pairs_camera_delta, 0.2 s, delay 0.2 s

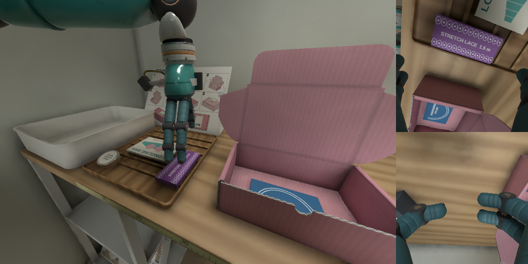R 399 52 66, 5 79 62, -97 -11 22, 36, tips 0 -27 129, 12 26 131, -12 26 131. L -29 11 300, 4 92 40, 14 -40 91, 126, tips 0 81 142, 12 -80 144, -12 -80 143. Base. Head 24 24. Camera 238, 0 -91 -41

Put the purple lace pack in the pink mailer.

R: position x=+0 y=+0 z=+0 rotation rx=+0.0 ry=+0.0 rz=+0.0 grip=+1 thumb thumb_x=+0 thumb_y=+0 thumb_z=+0 index index_x=+0 index_y=+0 index_z=+0 middle middle_x=+0 middle_y=+0 middle_z=+0 | L: position x=-39 y=-5 z=+19 rotation rx=+0.0 ry=+14.2 rz=+6.2 thumb thumb_x=+0 thumb_y=+0 thumb_z=+0 index index_x=+0 index_y=+0 index_z=+0 middle middle_x=+0 middle_y=+0 middle_z=+0 | base forward=+0 left=+0 turn_left=+0.0 | head pan=-0.1 tilt=+0.0
